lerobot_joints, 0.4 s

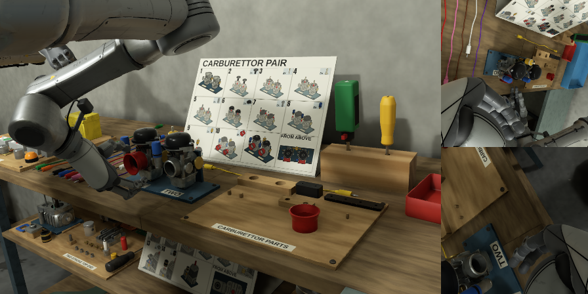R joints 90 11 -96 105 -134 95 92, 523 71 909, 95 19 -25, -14 -47 -87, 64, tips 12 11 134, 26 91 135, 7 91 135, -11 44 71. L joints 52 65 -42 53 -38 112 -128, 577 360 1159, -58 -80 18, -27 39 88, 22, tips 15 -31 134, 25 -69 136, 6 -70 135, -11 -70 131. Torso joints 729. Base. Camera -33 -636 1204, 74 60 -30, 61 -79 -8
{"right_j1.pos": 89.6, "right_j2.pos": 11.0, "right_j3.pos": -96.1, "right_j4.pos": 105.2, "right_j5.pos": -133.9, "right_j6.pos": 95.2, "right_j7.pos": 91.6, "right_grip.pos": 62, "right_thumb_x.pos": 12.1, "right_thumb_y.pos": 10.9, "right_thumb_z.pos": 133.9, "right_index_x.pos": 26.1, "right_index_y.pos": 90.8, "right_index_z.pos": 135.2, "right_middle_x.pos": 6.9, "right_middle_y.pos": 91.1, "right_middle_z.pos": 134.8, "right_ring_x.pos": -10.6, "right_ring_y.pos": 43.6, "right_ring_z.pos": 71.4, "left_j1.pos": 52.3, "left_j2.pos": 64.5, "left_j3.pos": -41.8, "left_j4.pos": 52.5, "left_j5.pos": -38.1, "left_j6.pos": 112.2, "left_j7.pos": -128.2, "left_grip.pos": 21, "left_thumb_x.pos": 15.4, "left_thumb_y.pos": -31.4, "left_thumb_z.pos": 134.4, "left_index_x.pos": 24.8, "left_index_y.pos": -69.0, "left_index_z.pos": 135.6, "left_middle_x.pos": 6.3, "left_middle_y.pos": -70.0, "left_middle_z.pos": 135.4, "left_ring_x.pos": -11.2, "left_ring_y.pos": -70.2, "left_ring_z.pos": 131.3, "t1.pos": 728.7, "forward.pos": 0.0, "left.pos": 0.0, "turn_left.pos": 0.0}

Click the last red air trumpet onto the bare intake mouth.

{"right_j1.pos": 92.8, "right_j2.pos": 24.3, "right_j3.pos": -95.9, "right_j4.pos": 114.9, "right_j5.pos": -123.5, "right_j6.pos": 89.1, "right_j7.pos": 74.4, "right_grip.pos": 62, "right_thumb_x.pos": 12.0, "right_thumb_y.pos": 11.5, "right_thumb_z.pos": 133.9, "right_index_x.pos": 26.1, "right_index_y.pos": 90.4, "right_index_z.pos": 135.2, "right_middle_x.pos": 7.0, "right_middle_y.pos": 90.4, "right_middle_z.pos": 134.8, "right_ring_x.pos": -10.5, "right_ring_y.pos": 43.6, "right_ring_z.pos": 71.5, "left_j1.pos": 52.1, "left_j2.pos": 64.5, "left_j3.pos": -41.8, "left_j4.pos": 52.4, "left_j5.pos": -38.1, "left_j6.pos": 112.2, "left_j7.pos": -128.5, "left_grip.pos": 21, "left_thumb_x.pos": 15.5, "left_thumb_y.pos": -31.8, "left_thumb_z.pos": 135.2, "left_index_x.pos": 24.8, "left_index_y.pos": -69.2, "left_index_z.pos": 135.6, "left_middle_x.pos": 6.3, "left_middle_y.pos": -69.9, "left_middle_z.pos": 135.5, "left_ring_x.pos": -11.2, "left_ring_y.pos": -70.5, "left_ring_z.pos": 131.3, "t1.pos": 731.4, "forward.pos": 0.0, "left.pos": 0.0, "turn_left.pos": 0.0}
